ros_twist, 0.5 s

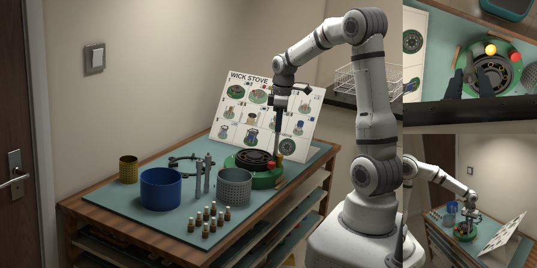R 461 -217 192, 0 0 -100, -40 92 0, 23. Base. Camera -226 1359 815, 50 -79 -36, -83 -55 5

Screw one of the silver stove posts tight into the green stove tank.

twist: {linear: {x: 0.000, y: -0.001, z: 0.002}, angular: {x: 0.00, y: 0.00, z: 2.23}}
gripper: {position: 0.028}
cmd_vel: {linear: {x: 0.000, y: 0.000}, angular: {z: 0.000}}
